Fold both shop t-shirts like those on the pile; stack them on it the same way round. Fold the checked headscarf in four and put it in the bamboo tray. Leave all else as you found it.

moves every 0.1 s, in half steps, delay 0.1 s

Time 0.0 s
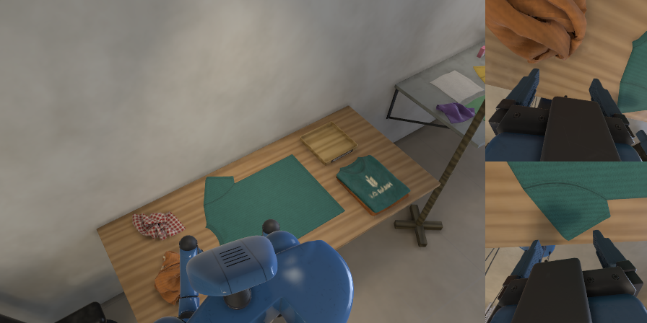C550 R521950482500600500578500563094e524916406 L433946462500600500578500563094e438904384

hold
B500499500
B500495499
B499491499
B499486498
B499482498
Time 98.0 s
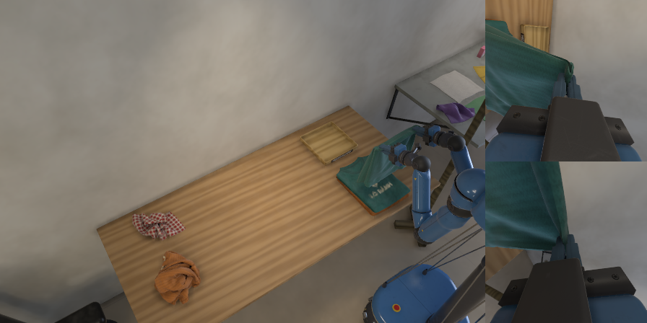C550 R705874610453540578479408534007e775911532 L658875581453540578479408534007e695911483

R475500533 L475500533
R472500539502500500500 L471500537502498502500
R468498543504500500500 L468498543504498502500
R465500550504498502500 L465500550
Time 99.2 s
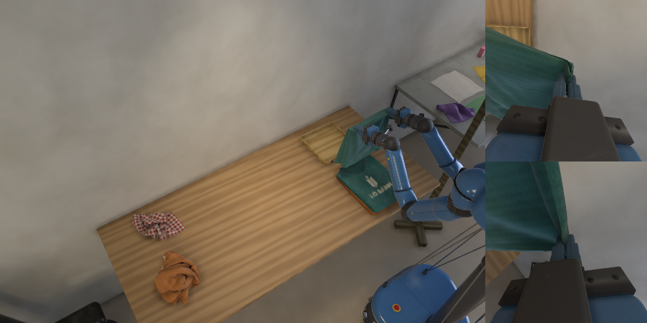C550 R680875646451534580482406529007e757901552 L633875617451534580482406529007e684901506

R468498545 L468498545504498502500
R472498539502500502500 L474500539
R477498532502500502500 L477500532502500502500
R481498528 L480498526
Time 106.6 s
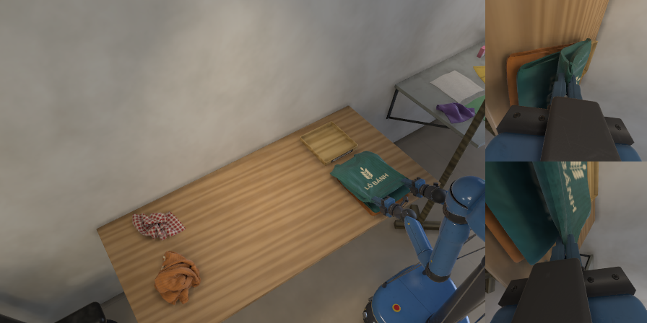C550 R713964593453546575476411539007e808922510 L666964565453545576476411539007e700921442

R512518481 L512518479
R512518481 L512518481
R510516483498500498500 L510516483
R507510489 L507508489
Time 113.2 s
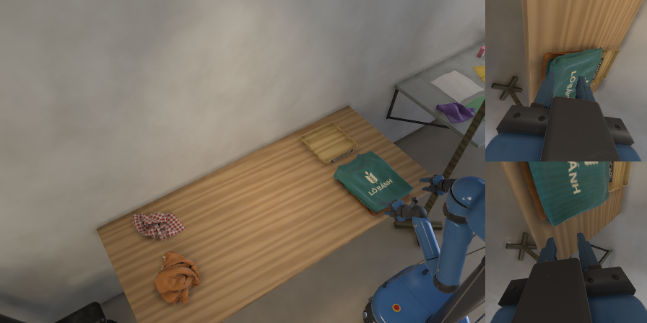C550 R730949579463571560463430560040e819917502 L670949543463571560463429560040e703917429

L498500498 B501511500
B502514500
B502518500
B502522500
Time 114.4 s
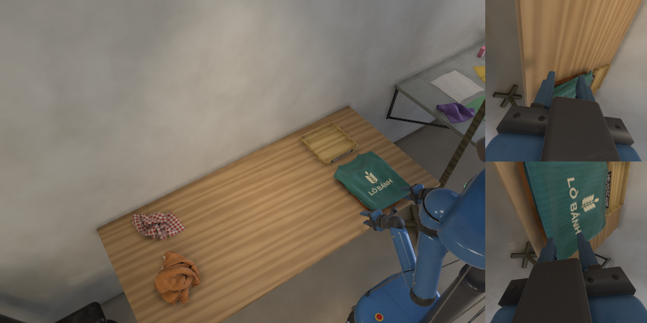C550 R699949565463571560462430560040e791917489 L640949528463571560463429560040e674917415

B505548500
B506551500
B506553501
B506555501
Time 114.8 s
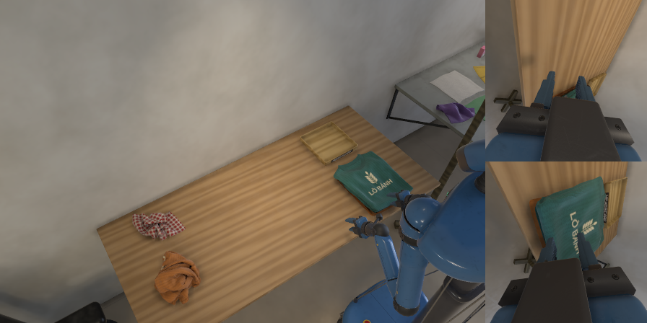C550 R679949556463571560462430560040e771917480 L620949519463571560463429560040e655917406

B506557500
B506559500
B506560501
B507561501
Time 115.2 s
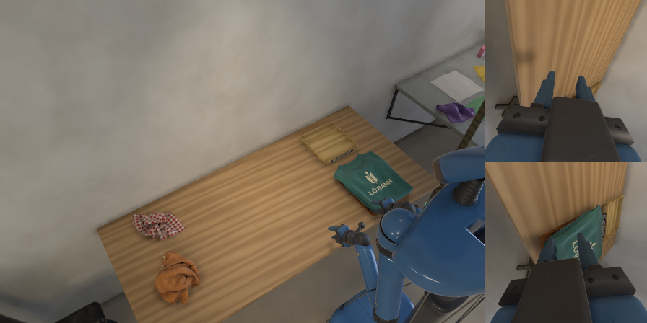C550 R656949544463571560462430560040e748917469 L596949507463571560463429560040e632917395

B507562501
B507563501
B507564500
B507565500
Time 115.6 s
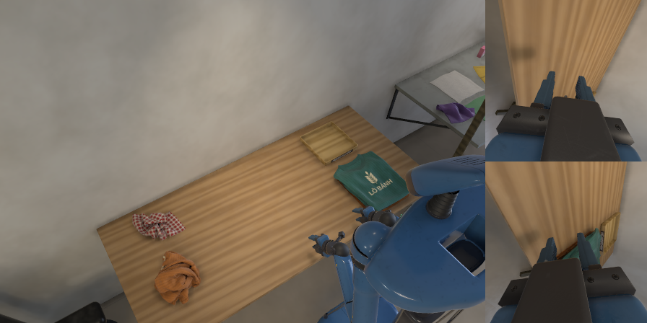C550 R630949532462571559462430560040e723917458 L571949495463571560462429560040e607917383

B507566501
B507565501
B507565500
B507565500
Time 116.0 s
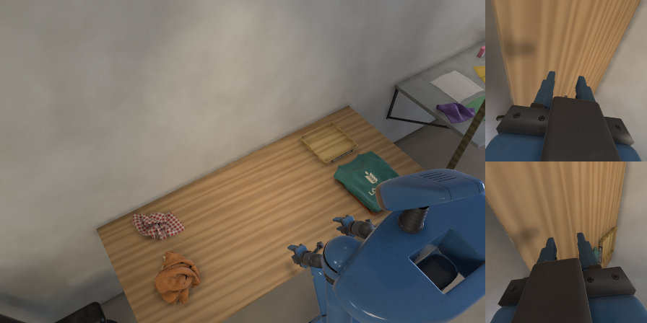C550 R604949520462571559462430560040e697917445 L544949482463571560462429560040e581917370

B508565501
B507564501
B507563501
B507562501
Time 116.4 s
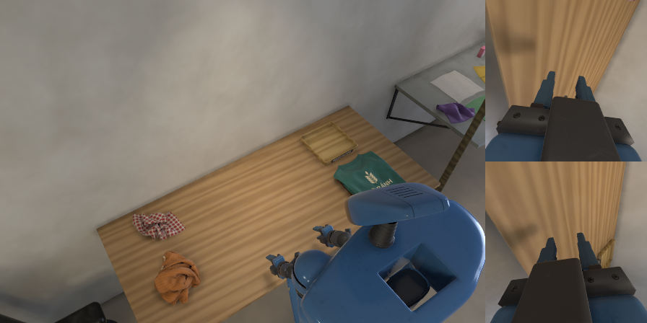C550 R578950507462571559462430560040e671917433 L518950470463571560462430560040e555917358

B507561500
B506559500
B506558501
B506556501
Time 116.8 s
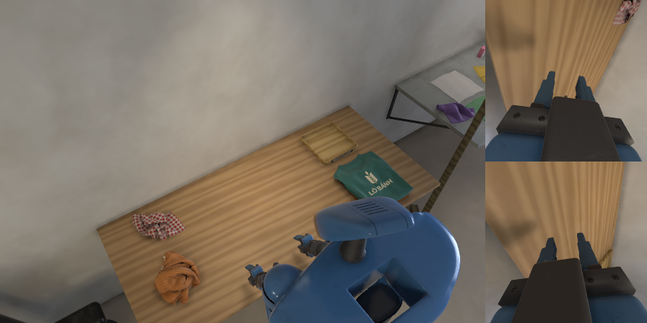C550 R553949496462571559462430560040e646917421 L494949458462571560462429560040e531917346

L500500500 B506554500
B506552500
B506550501
B505547501
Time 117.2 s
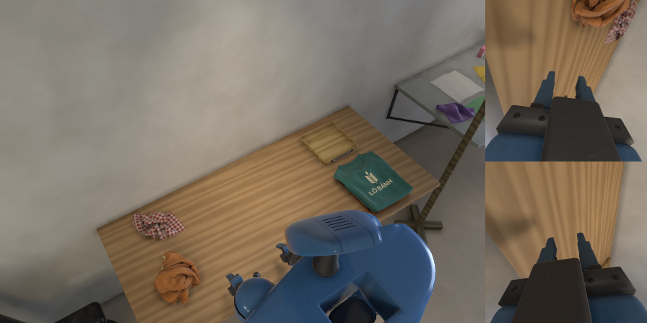C550 R531949485462571559462430560040e624917411 L472950448462571560462429560040e509917335

B505545500
B505542500
B504539501
B503535501
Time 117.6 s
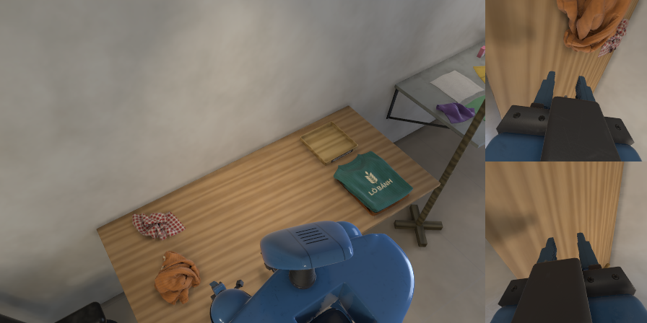C550 R514949476462571559461430560040e606917402 L455950439462571560462429560040e491917326

B504533500
B504530500
R502500502 B503526500
B502523500
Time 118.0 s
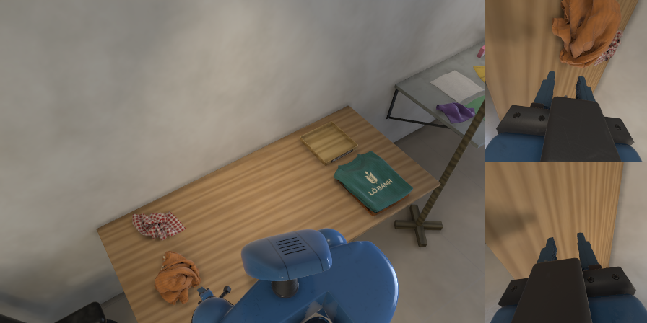C550 R500949470462571559461430560040e590917394 L440950432462571560462429560040e475917319

B502520500
B502516500
B501512500
B501509500
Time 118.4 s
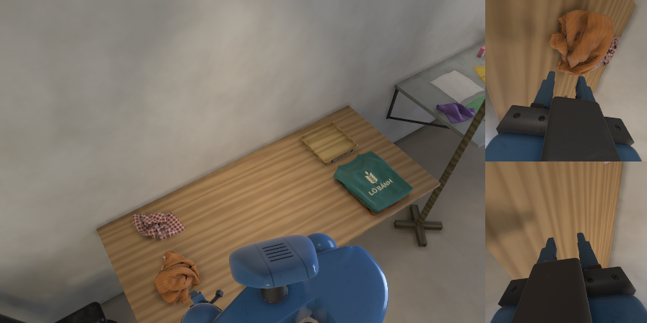C550 R493949466462571559461430560040e584917391 L434950429462571560462429560040e468917315

B501506500
hold
hold
hold
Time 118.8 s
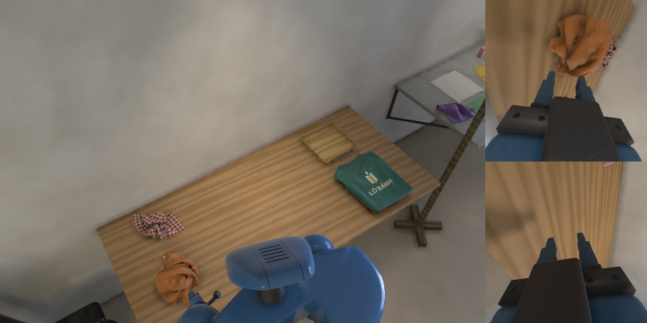C550 R492949466462571559461430560040e582917390 L432950428462571560462429560040e467917315

R498500498498502500500 L498498500498504502500
R492500497498504500500 L494498501496508504500
R490500497498504500500 L492498501496510504500
R492500497496504500500 L490500503496512502500
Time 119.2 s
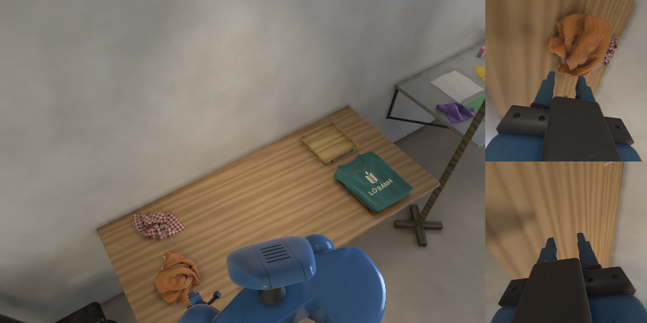C550 R491949466463572559463430561040e582918391 L432949428463571560466430562040e468917315

R492500497496504500500 L492500503496512504500
R490500497496504500500 L492498501496512504500
R490500497496506500500 L492498501494512505500
R490500497494506501500 L490498501495512507500
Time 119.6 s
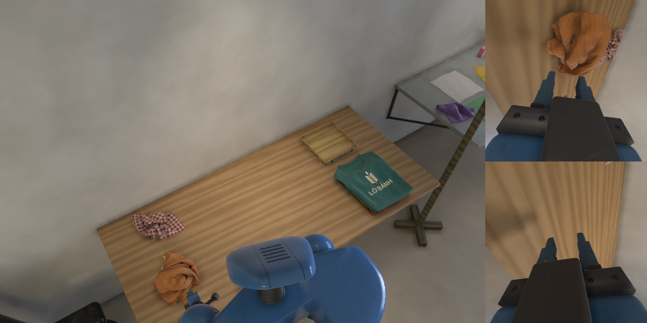C550 R489949465465573558465432564040e580919394 L430949429467572561474431567040e471917316

R487500495494506501500 L490500501495514507500
R487500495496506500500 L490498503494514505500
R487500495496506498500 L488498503494516505500
R485500495494506501500 L488498501493516507500
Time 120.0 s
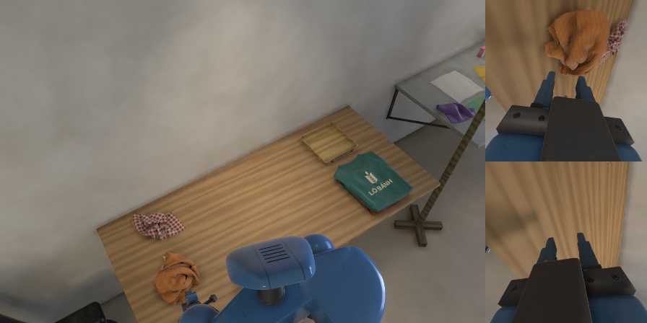C550 R486950464467575557468434568040e577920396 L428949429470573561484433572040e473918319

R485500495494506501500 L488498501493516507500
R485502495494508501500 L486498503493518507500
R483500494492508501500 L486498503493520509500
R481500494492508501503 L484498504493522509503
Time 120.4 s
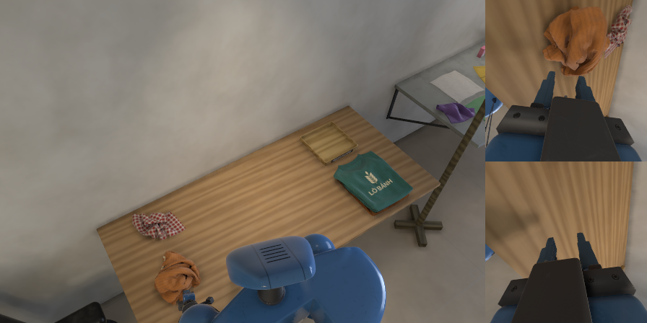C550 R483950463470578555473438573040e573921399 L425949430474575561498437577040e475919323

R481500494492510501500 L484498502491522509500
R481500492492510501500 L482498502491522509500
R479500492492510501500 L482498504491524509500
R479502494492510501500 L482498504491526511500
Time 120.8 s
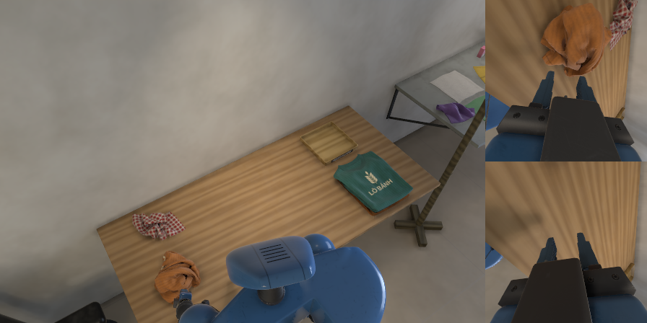C550 R479950461474581553478442578040e567923402 L421948430480577560516442580043e475920328

R477500494490510501500 L482498504489526511500
R477500492490510501500 L480496504489526511500
R477502492490510499500 L478496502489526511500
R475502492490512499500 L480498504489528511500
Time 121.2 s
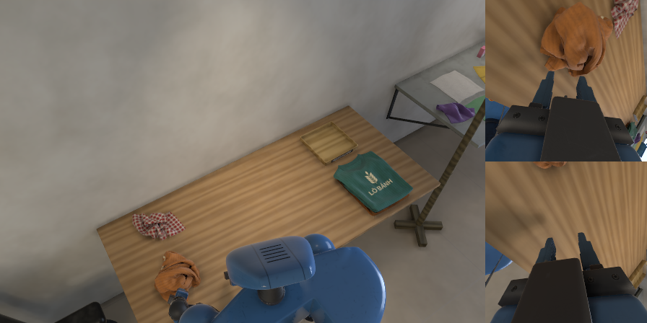C550 R474950460477584549485448584043e560924405 L417948431485580557537451579043e473922335

R475500492490512501500 L478498504489530511500
R475500490490512501503 L478498504489530511500
R475500490490512501500 L478496504487528511500
R475500490490512501500 L478496504487528511503
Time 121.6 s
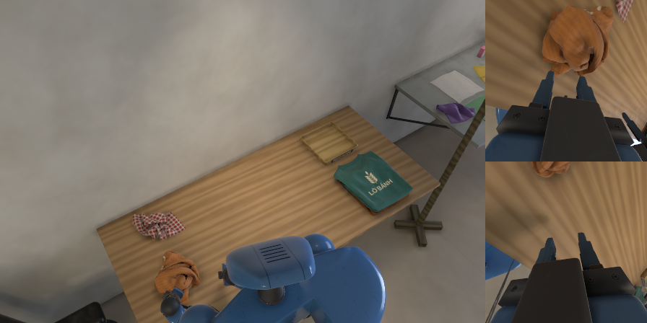C550 R468951458481588544493454589043e552924408 L412947432490584553558461572043e468923343

R475500492490512501500 L478496504489530511500
R475500492490512501500 L480496504489530511500
R475500490490512501500 L480498504487530513500
R475502490490512501500 L478498502487530513500
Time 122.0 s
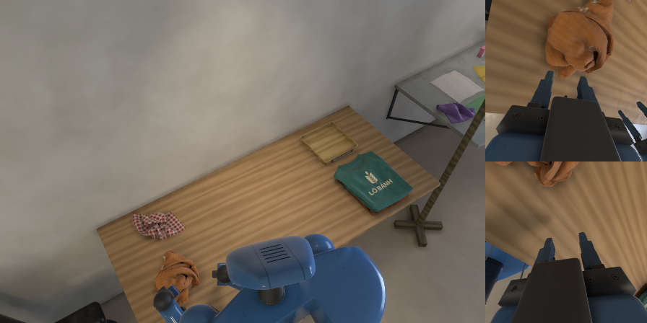C550 R462951456485591538503462592046e543923411 L407947433494589546578475557046e461924351

R475500492490512501500 L478498502489528511500
R477500492490512501500 L478496504489528511500
R477500490490510501500 L480496504489528511500
R477500492490510501500 L482496504489526511500
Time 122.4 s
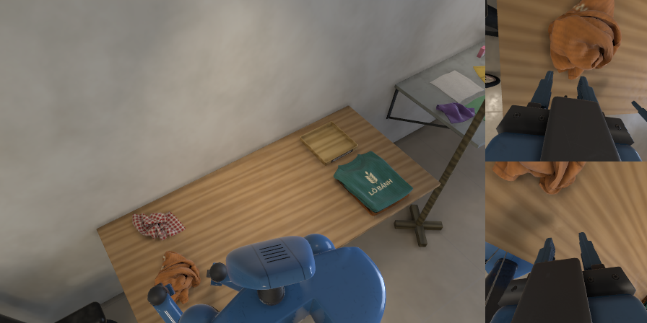C550 R457951454488593533511468594046e537923413 L403946434496591540590486542046e456924356

R477500492490512501500 L482498504489526511500
R479500492492510501500 L482498504491526511500
R481500492492510501500 L482498504491524509500
R481500494492510501500 L482496502491522509500
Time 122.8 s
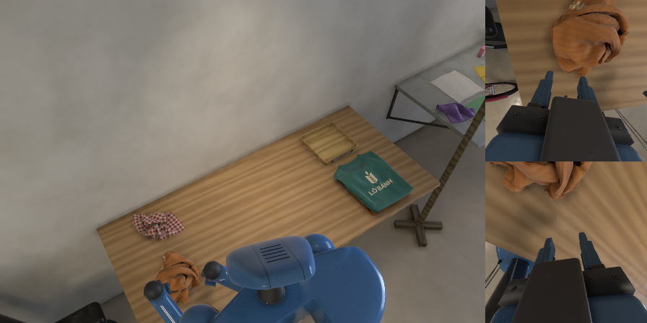C550 R452951452490596527520475595046e530921415 L398946434496594533597496522046e451923362

R481500494492508501500 L484498502491522509500
R481500494492508501503 L486498503491522509503
R483500494494508501500 L486498503493520509500
R485500495494508501500 L486496503493518509500
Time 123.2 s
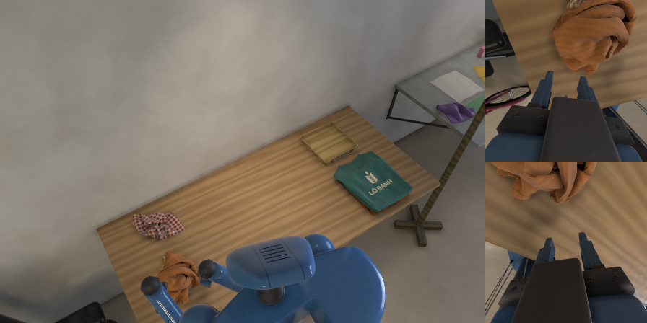C550 R448951451491597523526480595046e526920416 L395945435495596528600503507047e448922365

R485500495494508501500 L486496501493518507500
R485500495494506501500 L488498501493516507500
R485500495494506501500 L488498501495516507500
R487500495494506501500 L490498501495516507500
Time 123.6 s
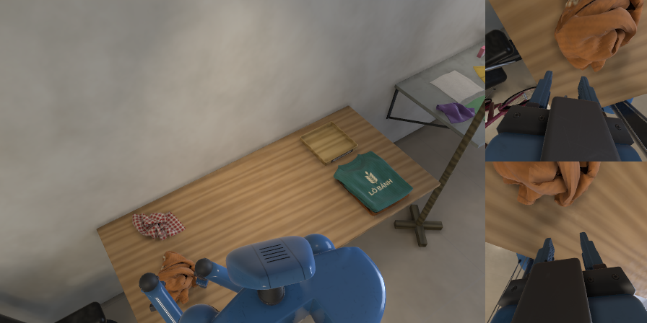C550 R445952450492598519531484594049e523919417 L392945435493597524599509494049e446921367

R489500495496506500500 L490498501494514505500
R489500495496506500500 L490498503494512505500
R489500495496506500500 L490498503497512506500
R490500497496504500500 L492498501497512506500
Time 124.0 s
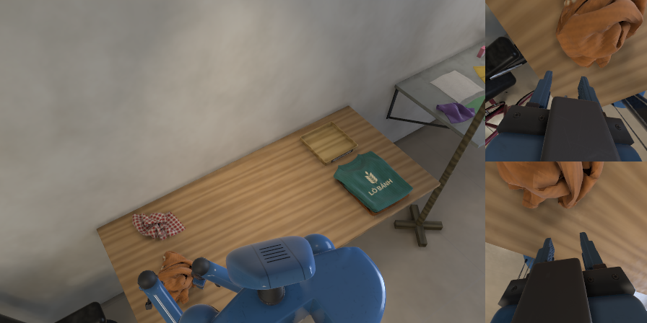C550 R442952449493598516535488593049e520917418 L390945436492597521598512483049e444920370

R492500497496504500500 L494500501494510505500
R492500497496504500500 L494500501494510505500
R492498497496504502500 L494498501496510504500
R492498497496504502500 L494498501496510502500
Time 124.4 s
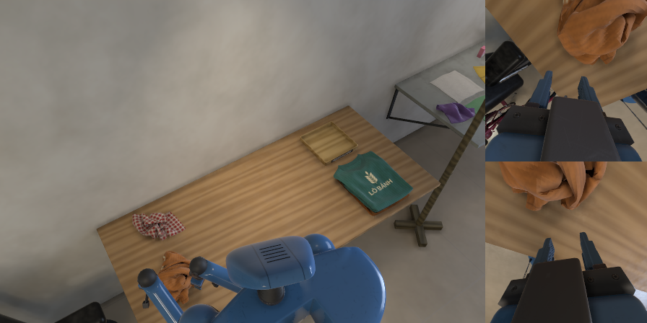C550 R440952448493599513538491592049e518917418 L388945436490598518595515474049e443920371

R496500498498502500500 L496498500498506502500
hold
hold
hold
R511498505 L508500499500496498500
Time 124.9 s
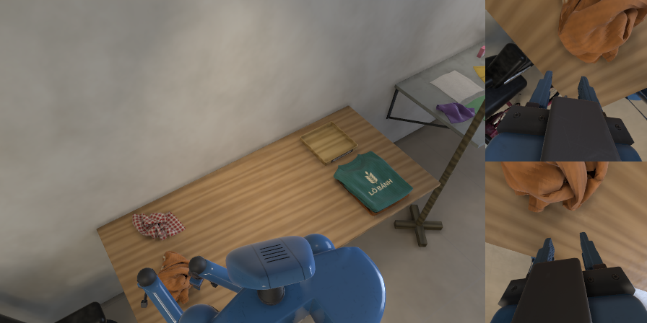C550 R439952448493599512540492591049e517916419 L388944436489598518594516471049e443920371

R519498510502500502503 L518502498498490498500
R525498514 L524502498498486496500
R530498515502500502505 L526504498498484496503
R534496517504500502500 L528508497498480496500
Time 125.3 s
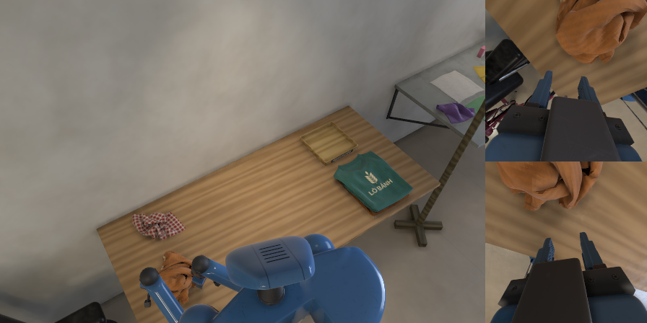C550 R443952450492599513539491591049e520917419 L391945436490598516596514476049e444920371

R540496518504500502507 L532512497497478494500
R546496524504500502500 L538518498497476494500
R551496527506500503500 L540522498497472494500
R555494529506502503500 L542528498495470492500
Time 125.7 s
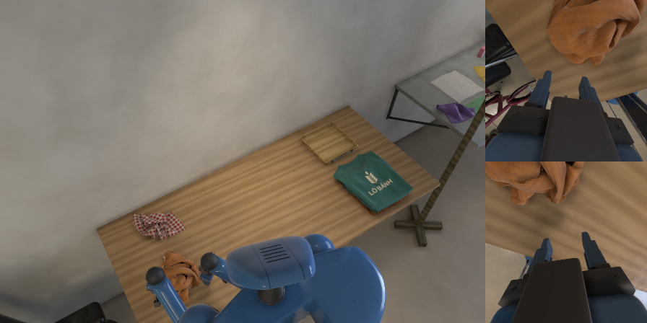C550 R451951454490598516539489591056e527920418 L398948436491599512599510492052e447921369

R559494528506500503505 L542534500495468492503
R561494528506500503500 L542538500497466492500
R559494528506500503503 L540542500497468492500
R557494527506500503500 L536540503495470492500
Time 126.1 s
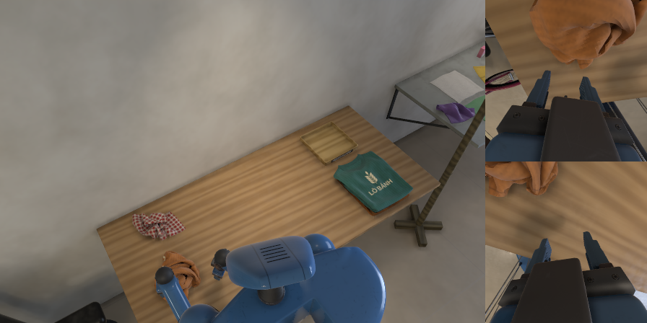C550 R464950461487597520540486591061e538923415 L407955435494600507598505517055e451922367

R553494525506500503503 L530538503495470492500
R546494522506500503500 L526540503497474494500
R542494518506500503500 L522542502498478496500
R536494515506500501500 L518540502496480496500
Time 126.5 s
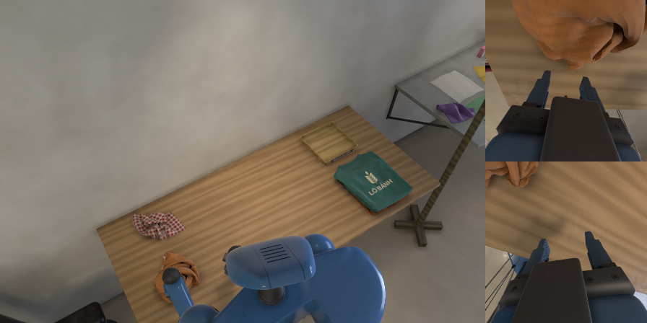C550 R476948466484596525540484590067e547924412 L414964436497600503592501538055e453922366

R531494513506502501503 L516536502496484496500
R525496512504502502500 L513530505498486498500
R521496510504500502500 L510526503500488498500
R513498505 L506516501500494498500
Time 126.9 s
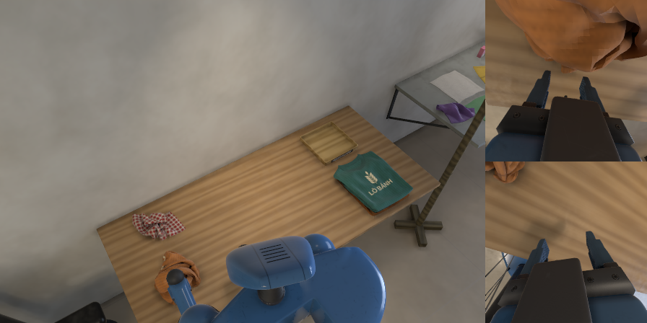C550 R483947469482594528541481589070e552924409 L418972437499600500586501550055e454922366

hold
hold
hold
hold
L500504500
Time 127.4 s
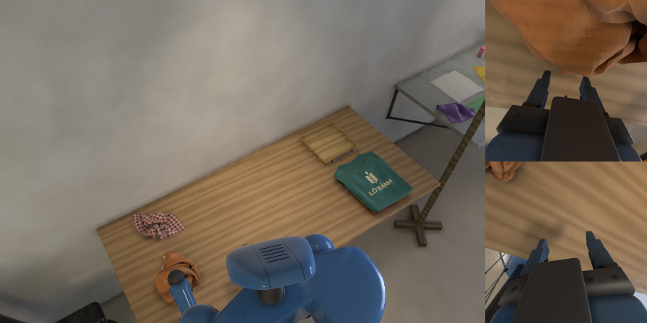C550 R484947470482594530541480589070e553924408 L418974437500600500585500553055e454922366

L500510500
L502514502
L502518504
L502522504
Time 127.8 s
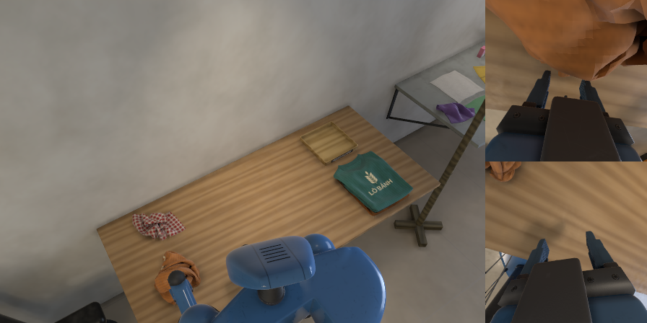C550 R484947470482594529541480589070e553924408 L419977437500600500585500553055e454922366

L504524504
L504522502
L502518502
L502516502
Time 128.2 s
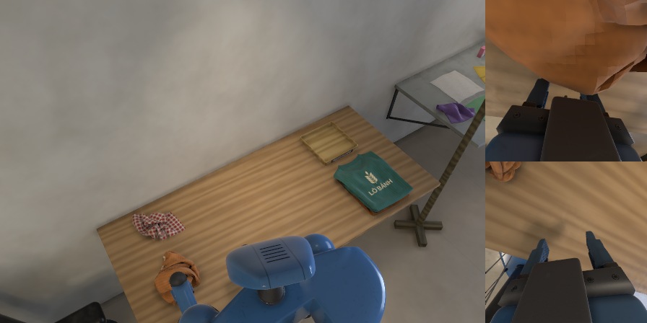C550 R484947470482594529541480589070e553924408 L419982438500600500585500553055e454922366

L502512502
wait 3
L500500500
L500500500500500500491
hold
hold
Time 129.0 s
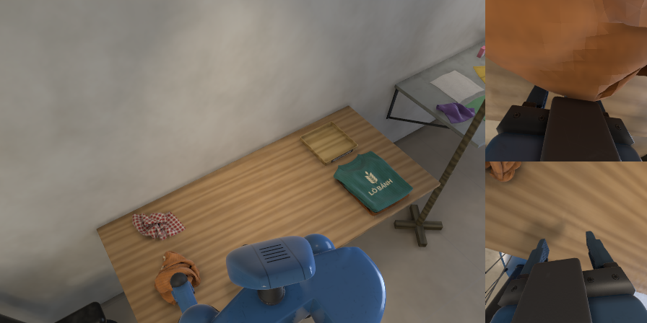C550 R484947470482594529541480589070e553924408 L420984438500600500585500553055e454922366

hold
hold
hold
L500500500500500500491
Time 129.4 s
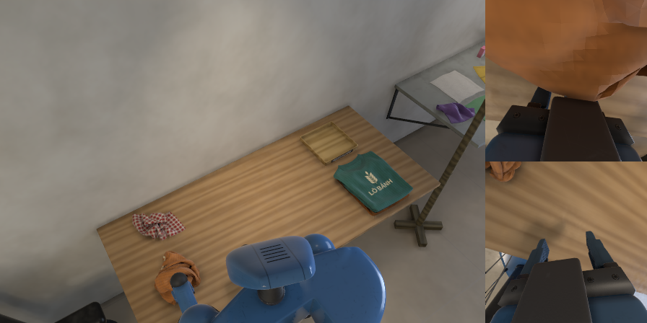C550 R484947470482594529541480589070e553924408 L420984438500600500585500553046e454922366

hold
hold
hold
L500498500500500500490
hold
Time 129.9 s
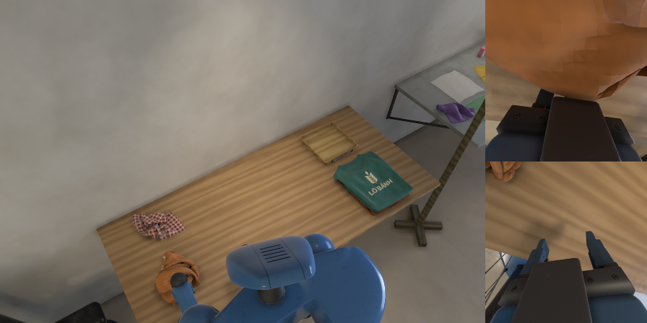C550 R484947470482594529541480589070e553924408 L420984438500600500585500553030e454922366

hold
hold
L500500500500500500490
hold
hold
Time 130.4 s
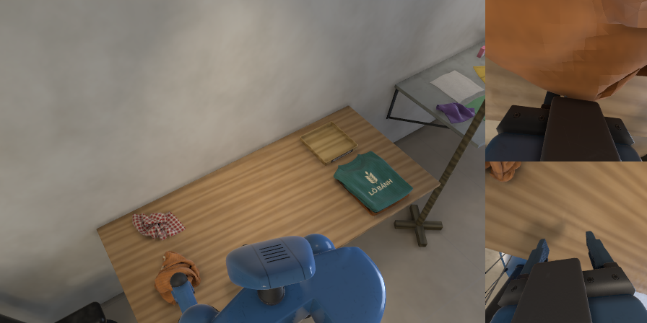C550 R484947470482594529541480589070e553924408 L420984438500600500585500553017e454922366

hold
L502500500500500500491
hold
hold
